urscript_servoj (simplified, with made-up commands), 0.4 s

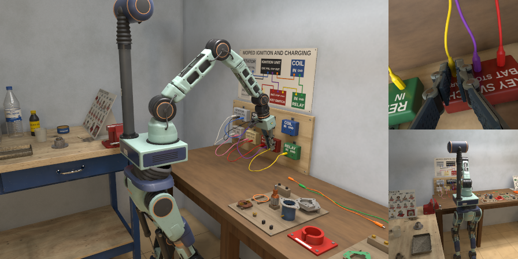R joints 12 41 6 98 -5 21 -4, 638 -66 106, 34 0 -94, 0 100 0, 11. Torso joints 405. Base. Camera -522 -1186 599, 50 83 -25, 86 -52 0
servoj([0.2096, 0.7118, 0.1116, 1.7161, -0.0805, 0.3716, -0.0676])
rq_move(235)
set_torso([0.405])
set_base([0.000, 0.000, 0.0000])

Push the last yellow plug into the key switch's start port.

servoj([0.2095, 0.7060, 0.1111, 1.7243, -0.0805, 0.3674, -0.0666])
rq_move(216)
set_base([0.000, 0.000, -0.0002])
